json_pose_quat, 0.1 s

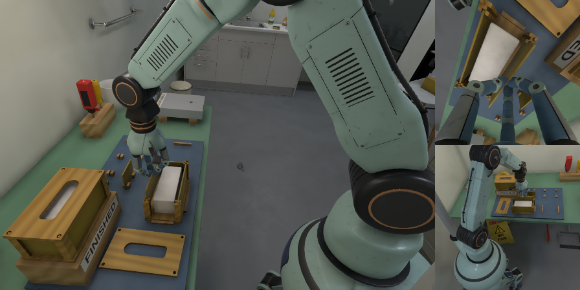R 469 129 122, 0 -4 -100, 80 60 -2, 0, tips 0 -9 146, 6 4 145, -4 4 146. Base. Camera 63 403 572, 46 -66 -59, -78 -61 8
{"arm": {"position": [0.469, 0.129, 0.122], "rotation": [0.009, 0.445, 0.895, -0.018], "gripper": 0.000, "thumb": [0.000, -0.009, 0.146], "index": [0.006, 0.004, 0.145], "middle": [-0.004, 0.004, 0.146]}, "base": [0.000, 0.000, 0.000]}

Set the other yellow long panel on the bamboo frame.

{"arm": {"position": [0.469, 0.129, 0.106], "rotation": [0.010, 0.445, 0.895, -0.017], "gripper": 0.035, "thumb": [0.000, 0.018, 0.126], "index": [-0.025, -0.014, 0.115], "middle": [0.025, -0.015, 0.115]}}
